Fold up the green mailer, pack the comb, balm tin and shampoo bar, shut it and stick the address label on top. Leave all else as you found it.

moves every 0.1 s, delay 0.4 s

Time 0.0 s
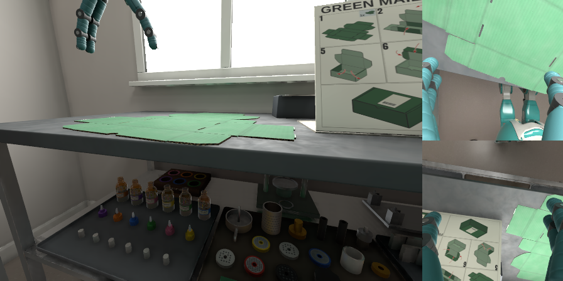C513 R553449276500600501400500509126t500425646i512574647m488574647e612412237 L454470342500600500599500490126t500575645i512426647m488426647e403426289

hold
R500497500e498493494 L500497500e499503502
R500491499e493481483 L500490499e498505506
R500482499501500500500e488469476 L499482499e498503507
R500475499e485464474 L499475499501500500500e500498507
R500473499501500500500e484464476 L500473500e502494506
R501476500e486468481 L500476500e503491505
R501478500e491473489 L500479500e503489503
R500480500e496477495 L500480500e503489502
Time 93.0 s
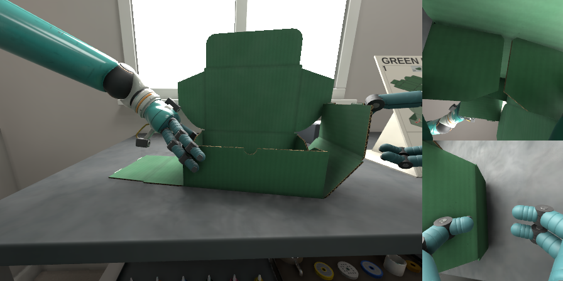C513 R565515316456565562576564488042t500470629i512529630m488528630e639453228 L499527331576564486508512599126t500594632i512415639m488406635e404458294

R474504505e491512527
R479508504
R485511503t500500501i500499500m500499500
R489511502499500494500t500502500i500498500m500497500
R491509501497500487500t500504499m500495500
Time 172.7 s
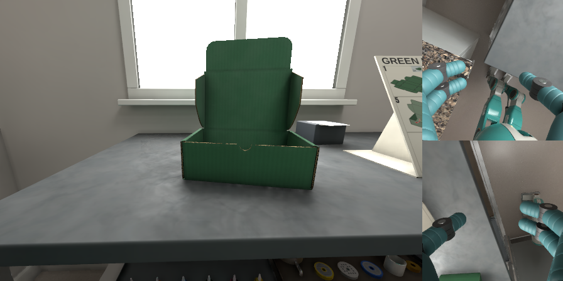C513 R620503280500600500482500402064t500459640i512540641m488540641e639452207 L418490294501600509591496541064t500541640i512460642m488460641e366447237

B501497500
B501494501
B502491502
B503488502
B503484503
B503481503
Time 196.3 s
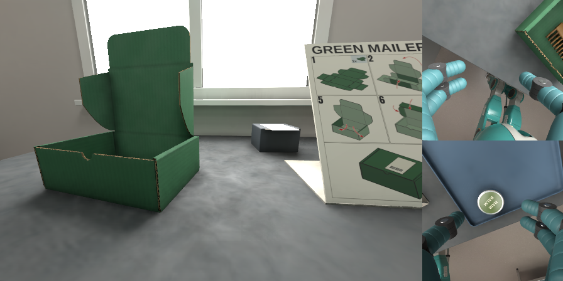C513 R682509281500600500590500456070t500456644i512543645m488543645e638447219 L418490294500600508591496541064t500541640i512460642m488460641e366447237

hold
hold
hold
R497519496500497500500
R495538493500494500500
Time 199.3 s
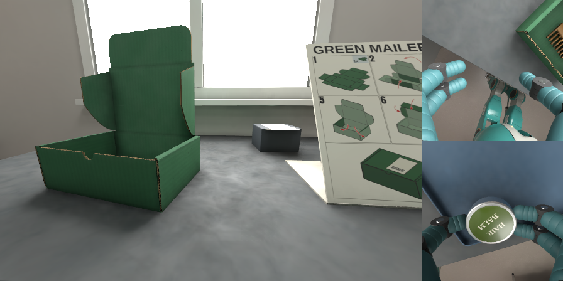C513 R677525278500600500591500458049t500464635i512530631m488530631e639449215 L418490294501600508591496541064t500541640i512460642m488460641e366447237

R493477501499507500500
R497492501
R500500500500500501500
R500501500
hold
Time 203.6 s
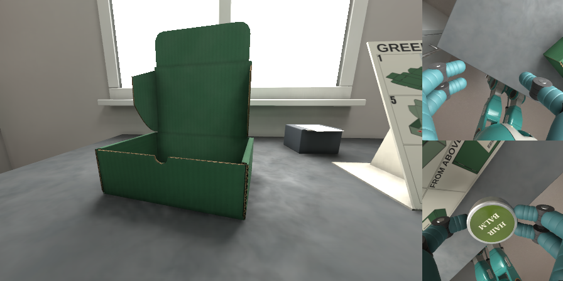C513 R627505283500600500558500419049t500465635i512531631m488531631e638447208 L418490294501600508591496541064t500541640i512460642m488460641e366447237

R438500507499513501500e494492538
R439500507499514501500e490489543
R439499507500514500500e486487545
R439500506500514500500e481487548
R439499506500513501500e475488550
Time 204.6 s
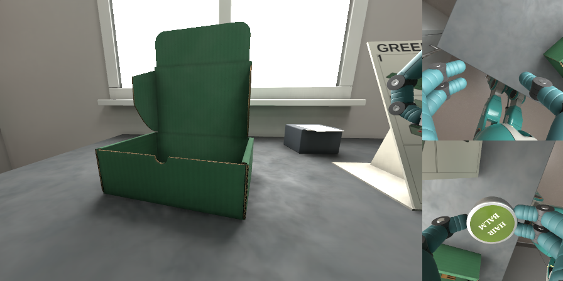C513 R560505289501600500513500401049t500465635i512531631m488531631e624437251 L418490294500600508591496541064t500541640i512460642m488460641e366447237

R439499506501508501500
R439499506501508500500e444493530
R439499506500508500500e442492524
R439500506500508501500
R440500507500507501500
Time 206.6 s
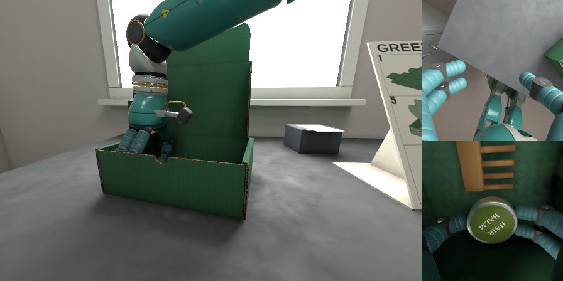C513 R471534322492600502473500404049t500465634i512531632m488531632e542457291 L418490294501600508591496541064t500541640i512460642m488460641e366447237

Rt500498503i500505507m500505507
Rt500499500i500505507m500505507
hold
Ri500501502m500501502
R502486500t500499500i500501502m500501502
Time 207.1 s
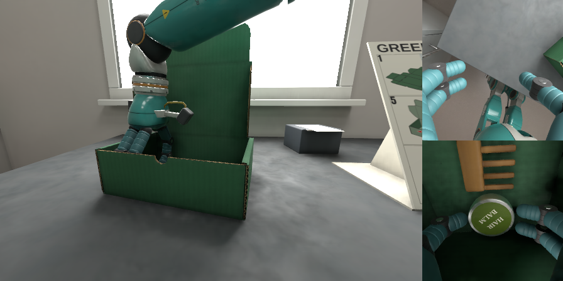C513 R471532322492600502473500404060t500459641i512536636m488536635e542456291 L418490294501600508591496541064t500541640i512460642m488460641e366447237

R504461499
R510447491e516462495
R517450478
R523462465499500499500
R527474455498500497500
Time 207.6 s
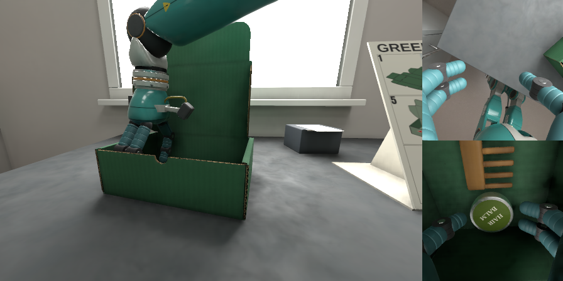C513 R471525322492600502473500404064t500459640i512540641m488540641e544451291 L418490294501600508591496541064t500541640i512460642m488460641e366447237

R532484452498500496500
R538491455498500495500
R547495466498501495500
R556499481498502497500
R561500491498502499500
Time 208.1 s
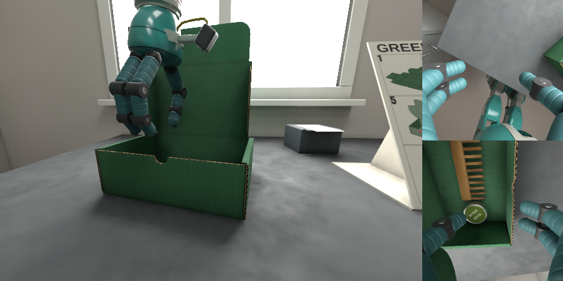C513 R485506303495600502473501404064t500459640i512540642m488540642e561433287 L418490294501600508591496541064t500541640i512460642m488460641e366447237

R562501495498502499500
R562501496499502499500e556501476
R562501496499502499500e555502471
R562500496500502499500e553504466
R562501496500502499500
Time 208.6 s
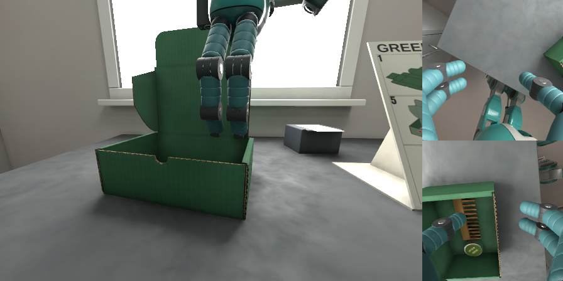C513 R515505293499600500470500404064t500459640i512540642m488540642e588429279 L418490294501600508591496541064t500541640i512460642m488460641e366447237

R562501496499502500500
R562500496499503499500
R562500496500503499500
R562500496500502499500
R563501495500502499500
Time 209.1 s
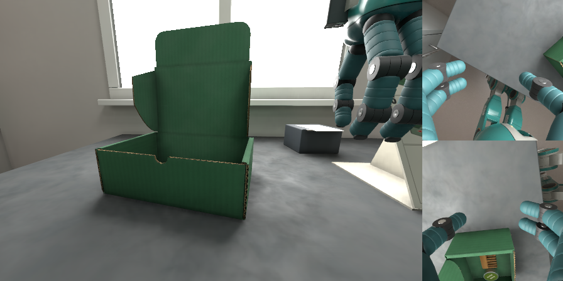C513 R549505291499600500467500406064t500459640i512540642m488540642e617433259 L418490294501600508591496541064t500541640i512460642m488460641e366447237

R563501496500502499500
R562500496500502499500
R562500496500503499500
R562500495
R562500495500502499500
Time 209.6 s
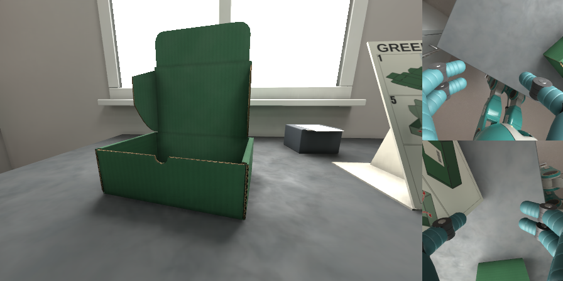C513 R583505289499600500463500407064t500459640i512540642m488540642e634441233 L418490294501600508591496541064t500541640i512460642m488460641e366447237

R562500496500502499500
R561500496500503499500
R561500496e502506487
R562500495500502499500
R547500497500502499500
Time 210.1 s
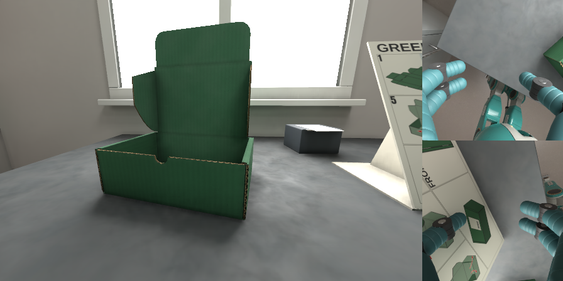C513 R617505287499600500459500409064t500459640i512540642m488540642e638446215 L418490294501600508591496541064t500541640i512460642m488460641e366447237

R523501498
hold
hold
R499500500500500500500
hold
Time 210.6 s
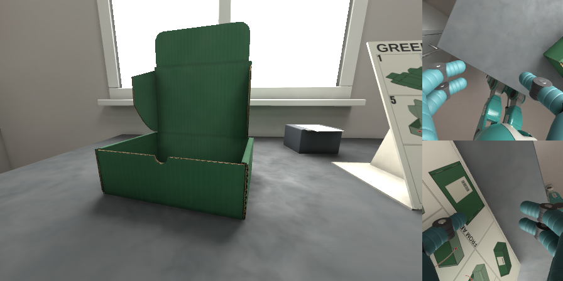C513 R643505286500600500455500410064t500459640i512540642m488540642e638448211 L418490294501600508591496541064t500541640i512460642m488460641e366447237

hold
B500499500
B500496500
B500492500
B500488500
B500484500
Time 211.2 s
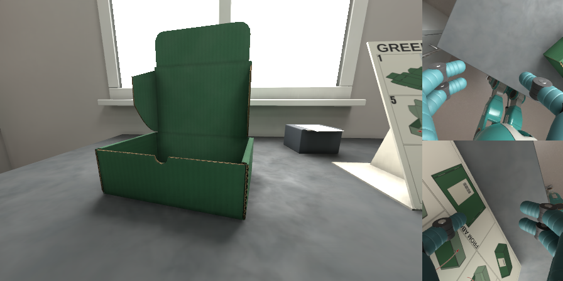C513 R643505286500600500456500410064t500459640i512540642m488540642e639447211 L418490294501600508591496541064t500541640i512460642m488460641e366447237

B500480500
B499477501
B499474501
B500471500
B500468500
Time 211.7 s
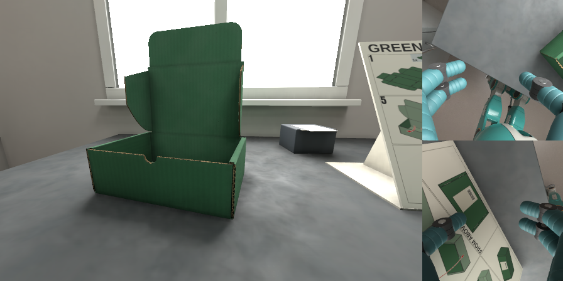C513 R643505286500600500456500410064t500459640i512540642m488540642e640447210 L418490294501600508591496541064t500541640i512460642m488460641e368447237

B500466500
B499464501
B499463501
B499463500
B500463500
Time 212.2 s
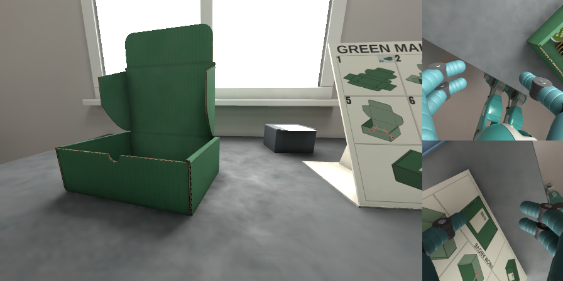C513 R643505286500600500456500410064t500459640i512540642m488540642e641447210 L418490294501600508591496541064t500541640i512460642m488460641e368447237

B500462500
B500462501
B499464501
B499466500
B500467500
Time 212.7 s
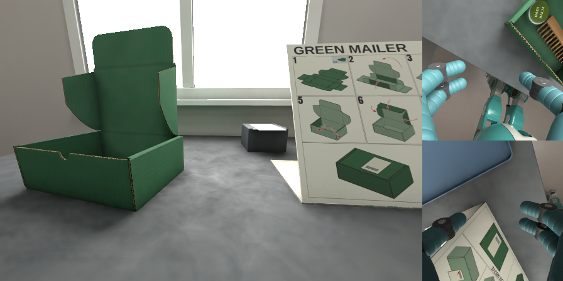C513 R643505286500600500456500410064t500459640i512540642m488540642e641447210 L418490294501600508591496541064t500541640i512460642m488460641e369447237

B500469500
B500472501
B500475501
B499479500
B499482500
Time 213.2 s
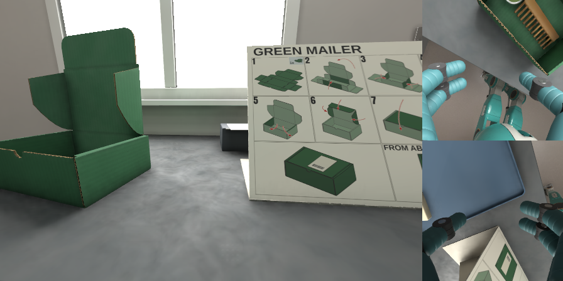C513 R643505286500600500456500410064t500459640i512540642m488540642e640448210 L418490294501600508591496541064t500541640i512460642m488460641e368447237

B500486500
B500490500
B500494500
hold
hold
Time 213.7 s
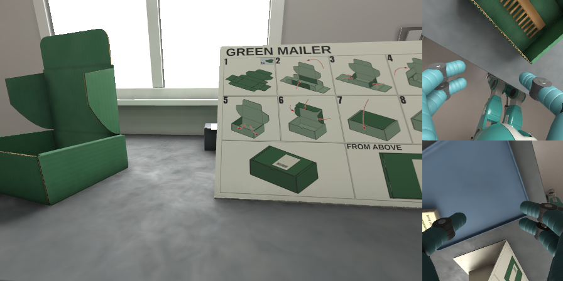C513 R643505286500600500456500410064t500459640i512540642m488540642e639448211 L418490294501600508591496541064t500541640i512460642m488460641e367447237

hold
hold
hold
R502505520500501500500t500499501i500501501m500501501
R503510541500502500500
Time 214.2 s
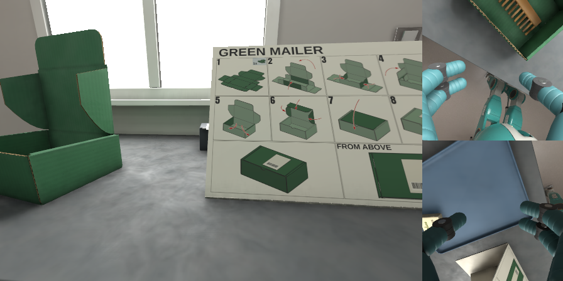C513 R643505286500600500456500410064t500459640i512540642m488540642e639447211 L418490294501600508591496541064t500541640i512460642m488460641e366447237

R503512549500502500500
R503511548500502499500
R503511547500502499500
R504511547501502499500
R504511548501502499500e480505551
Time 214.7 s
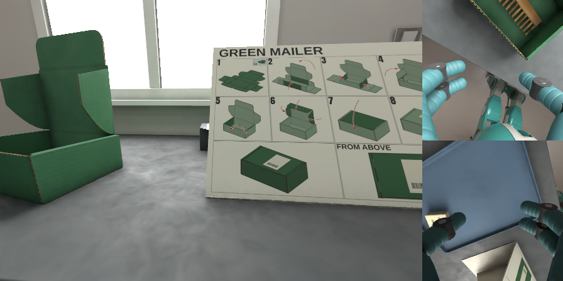C513 R644508297499600500454499411067t500458641i512541642m488541642e637445225 L418490294501600508591496541064t500541640i512460642m488460641e366447237

R503510544501502499500
R501505528
hold
hold
hold
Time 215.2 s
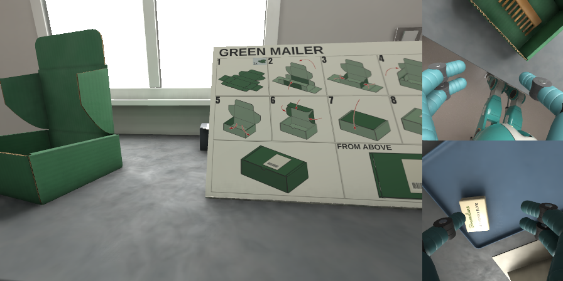C513 R645514323500600499451499413067t500458641i512541643m488541642e628448253 L418490294500600508591496541064t500541640i512460642m488460641e366447237

R493521505500496500500
R487541508500493500500
R490543506500495500500
R497533502t500502497i500495494m500495494
R500520500t500509492i500488488m500487488
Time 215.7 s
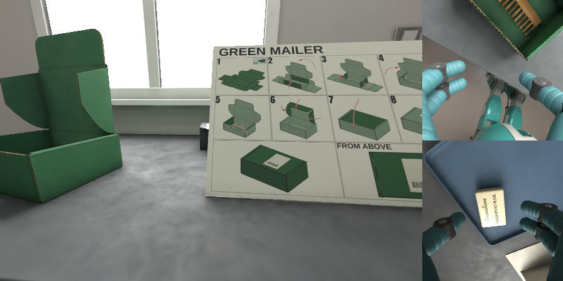C513 R645515328500600500450500413067t500458641i512541643m488541642e626450256 L418490294501600509591496541064t500541640i512460642m488460641e366447237

R501508500t500512489i500488489
R501503501t500510491i500489493m500490493
R501504501t500505496i500491498m500500499
R500503500t500501505i500502501m500501501
R500502500t500499507i500500501m500499500
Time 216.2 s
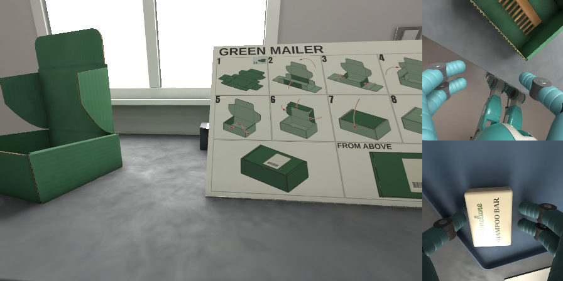C513 R641533330500600500456500410053t500463637i512533635m488533635e626456259 L418490294501600508591496541064t500541640i512460642m488460641e366447237

Rt500503506i500499500m500497500
Ri500497499m500496499
Rt500506498i500494497m500493497
Rt500506495m500494497
Rt500507492i500492497m500492497
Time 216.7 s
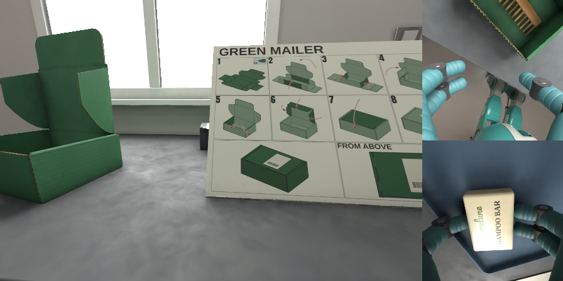C513 R642534331500600500456500410048t500466637i512530632m488531632e626456259 L418490294501600508591496541064t500541640i512460642m488460641e366447237

Rt500508492i500494498m500493498
Rm500494499
Rt500508496
R500497500
R500491500
